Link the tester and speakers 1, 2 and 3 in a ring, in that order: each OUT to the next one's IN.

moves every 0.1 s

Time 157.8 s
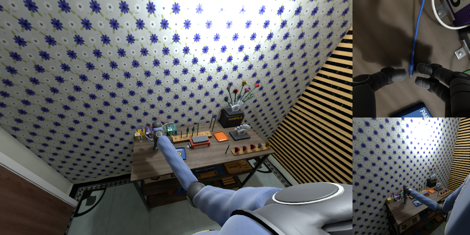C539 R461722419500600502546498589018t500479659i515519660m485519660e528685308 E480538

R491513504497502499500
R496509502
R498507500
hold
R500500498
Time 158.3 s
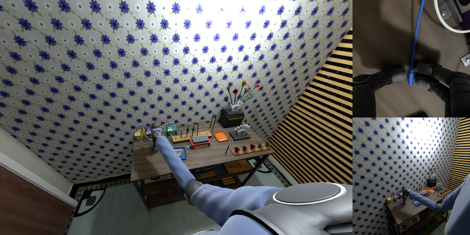C539 R459727420500600500547500588018t500479659i515519660m485519660e524684310 E480538

hold
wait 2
R499499499
R499500499
hold
R500500499t500505500i500496500m500496500
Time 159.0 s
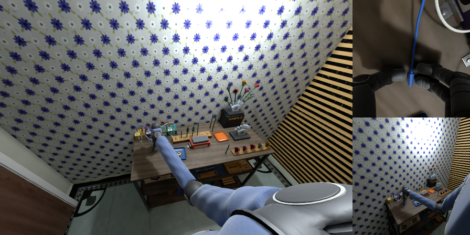C539 R459727420500600500547500588018t500479659i515519660m485519660e524684310 E480538

Rt500506500i500495500m500495500
Ri500495500
Rt500504500i500495500m500495500
Rt500503500i500495500m500495500
R499500499t500498500i500495500m500501500
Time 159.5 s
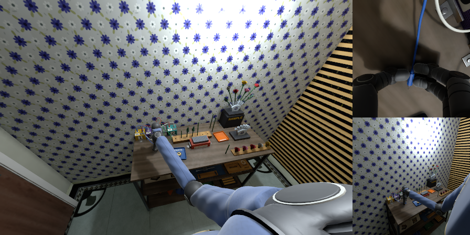C539 R459728420500600500547500588006t500485659i515514660m485514660e524684310 E480538

Ri500494500m500501500
hold
Ri500494500
Rt500503499i500499499m500498499
Rt500506497i500497497m500496498
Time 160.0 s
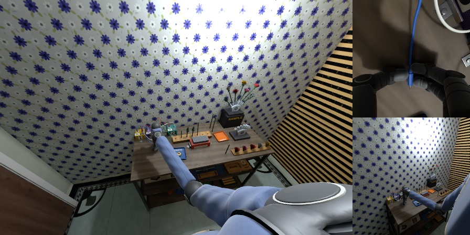C539 R459728421500600500547500588006t500483659i515508661m485515660e524684310 E480538

Rt500509496i500495496m500493497
R500500498
hold
hold
Rt500509495i500493496m500492496
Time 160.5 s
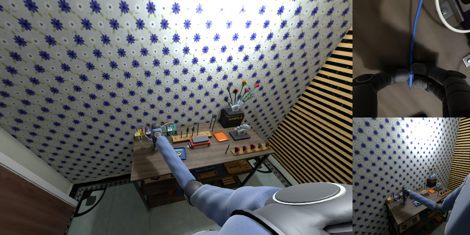C539 R459728420500600500547500588003t500485658i515509660m485513660e524684310 E480538

Rt500516491i500487493m500487493
Rt500521486i500482489m500482490e493500496
Rm500482489
Rt500520486i500481488m500482489e491500496
hold
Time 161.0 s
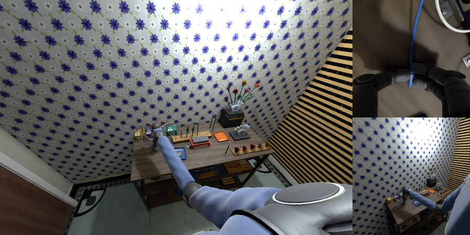C539 R459728420500600500547500588001t500487657i515508660m485513659e522685308 E480538

Re490499497
hold
Re489498498
R499499499
R499495500
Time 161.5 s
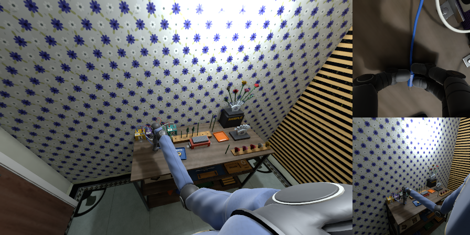C539 R459728420500600500547500588001t500487657i515508660m485513659e518685306 E480538

R500489501501501501500e494499500
R501481503506504505500t500519488i500483490m500483491
R502475504511506510500t500516491i500486492m500486493
R504468509516508514500t500515491
R506464514520510516500t500517489i500484491m500484491
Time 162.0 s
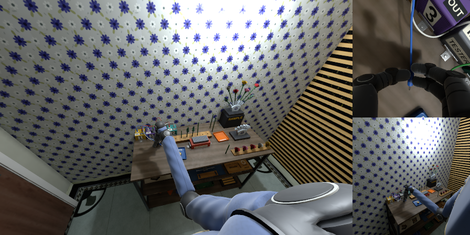C539 R460717424487598516555494583001t500487658i515509660m485513660e518688298 E480538

R509464519522511518500t500519487i500482489m500482490
R511467522523512519500t500521485i500480487m500481488
R512470524524512519500e509510468
R512473525524512520500m500481488e510509469
R513477526524512520500e522510474
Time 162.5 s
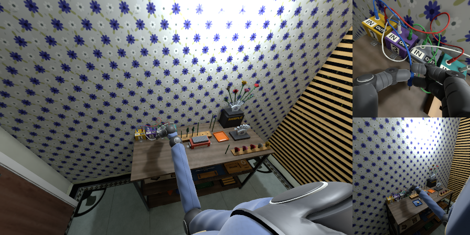C539 R466698439463570561577486562001t500487658i515508660m485512660e522694281 E480538

R512482526524512520500e524510477
R512487527525512520500e512507476
R511491527525513520500e499504477
R509497524523512518500e506503487
R507501520520510516500e510502496
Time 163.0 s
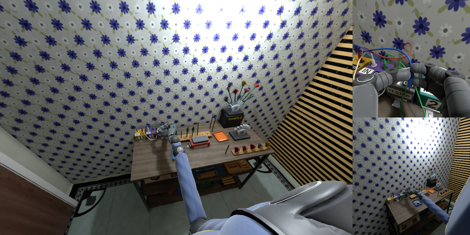C539 R472692455463524590592494539001t500487658i515508660m485512660e528697271 E480538

R504504520516508512500e501499505
R498506522512506509500e491497513
R492506521507504505500e489495518
R490507518e491495519
R490504514
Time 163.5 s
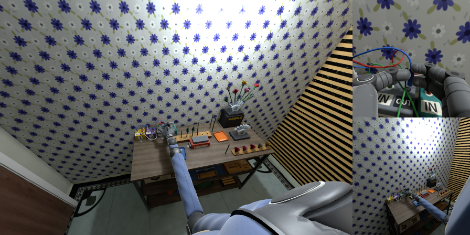C539 R470696466468507595595500532001t500487658i515508660m485512660e526695276 E480538

R492503510t500520487i500482489m500482490
R493500507t500517490i500485491m500485492
R495500505t500516490m500486492
Rm500486492
R499498500
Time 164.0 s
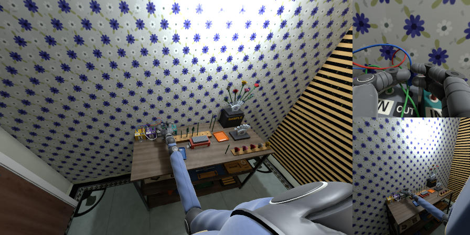C539 R468696470468507595595500532001t500487659i515508661m485512660e524694281 E480538

hold
hold
R499502498503499499500
R498506498506499498500
R499506498
R499502498502500499500
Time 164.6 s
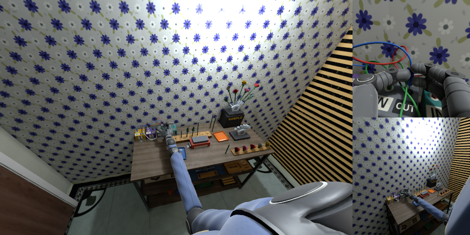C539 R467699469468503595595496532001t500487659i515508661m485512660e525694281 E480538

R499502498
R499502499
R499501500
R499500500
R499500500
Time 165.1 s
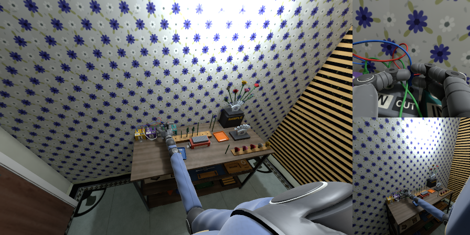C539 R467700470468503595595496532001t500487659i515508661m485512660e525694281 E480538

R499500500
hold
R500500499
R500500498
R500500498
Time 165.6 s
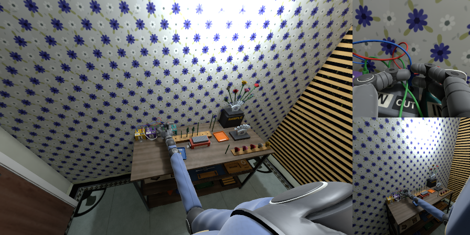C539 R467701470468503595595496532001t500487659i515508661m485512660e525694282 E480538

R500500498
Rt500518488i500484490m500485491
Rt500520486i500483489m500483490
Rt500522485i500481488m500481489
Rt500523484i500480487m500480488
hold
Rt500523483
R500501497498500499500
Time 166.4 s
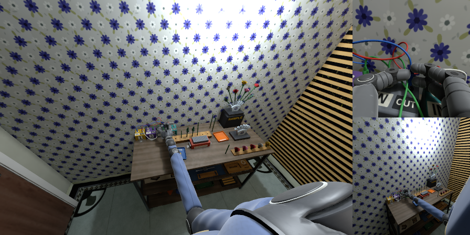C539 R467701470468502595595496532000t500487659i515508661m485512661e525694282 E480538

R500503496496500499500
R501505495496501499500
R501506495
R501506496499500499500
R501507496
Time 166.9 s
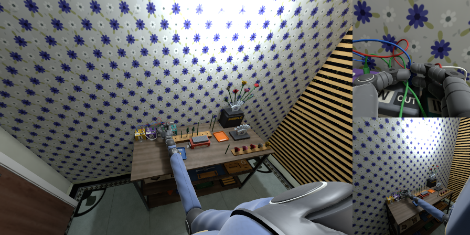C539 R467703469468506595595496532000t500487660i515507661m485512661e525694281 E480538

R501509496
R501510496
R501511496
R501510497
R501511496
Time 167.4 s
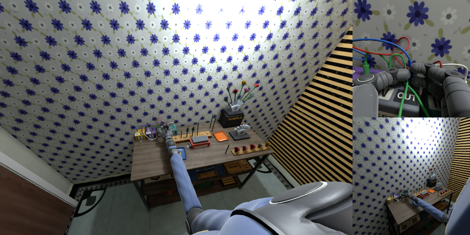C539 R467704470468506595595496532000t500487660i515507661m485512661e525694282 E480538

R501513496
R501514496
R501515496
hold
hold
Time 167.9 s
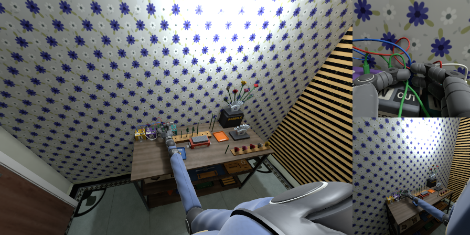C539 R467704470468505595595496532000t500487660i515507661m485512661e524694283 E480538

R500511497i500480487
R500508497t500516488i500488492m500487491
R500506497t500503495i500502497m500499496
R500504497t500494498i500511499m500507498
R501502494t500492499i500512500m500508499
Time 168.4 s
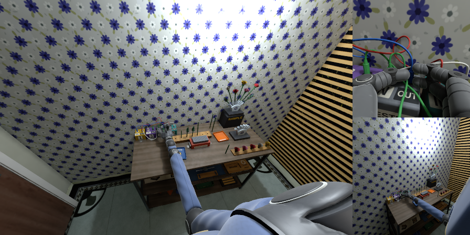C539 R467705469468507595595496532007t500484657i515513659m485514659e525694281 E480538

R503496492499499499500t500492501i500510501m500508501
R503493491498495498500t500494501i500504501m500506501
R503491493496490496500
R504490492494484493500t500500501i500499500m500499500
R505489488492480490500t500502500
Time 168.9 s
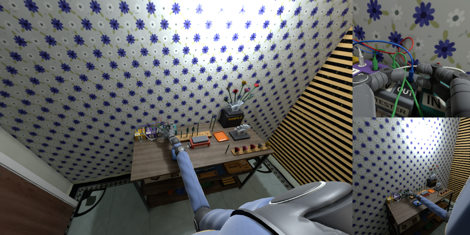C539 R469702465453517587587491548020t500477659i515520660m485521660e535696282 E480538

R507486479490478488500
R508482469489478487500t500497500i500505500m500504500e558494526
R509478459487485488500t500487500i500513500m500513500e545495516
R509474453485495490500t500483505i500520509m500520509e525498503
R507472450485504493500t500485508
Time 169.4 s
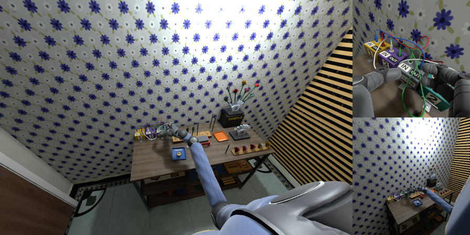C539 R472694447441544568572489569041t500468660i515531663m485531662e557695287 E480538

R505473451486511495500
R503477458488515498500
R502480466490515499500
R502485475493512500500i500501500
R502490483495509500500t500500499
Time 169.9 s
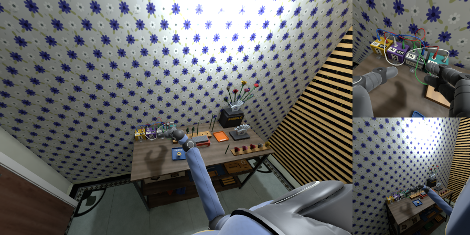C539 R476683426460560570586499550058t500459667i515540669m485540669e553698276 E480538

R500495491497505500500t500499500
hold
hold
hold
R499498498
hold
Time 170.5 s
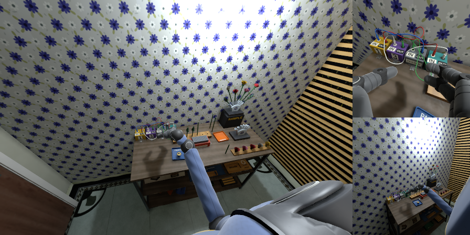C539 R476682425462561569588500548059t500458667i515540669m485540669e553698275 E480538

hold
R499499498
hold
hold
R500498498
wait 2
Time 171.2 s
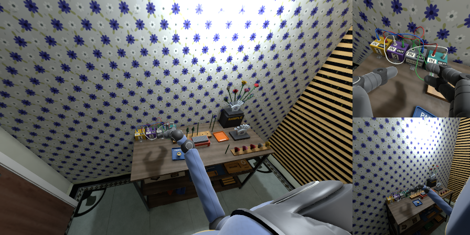C539 R476682425462561569588500548059t500458667i515540669m485540669e553698275 E480538

R499499499
hold
hold
hold
hold
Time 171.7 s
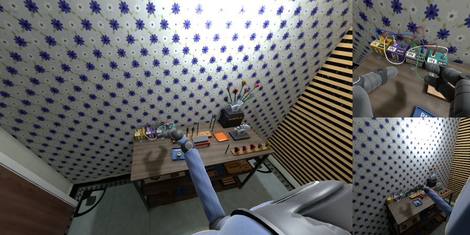C539 R476682425462561569588500548059t500458667i515540669m485540669e553698275 E480538

done
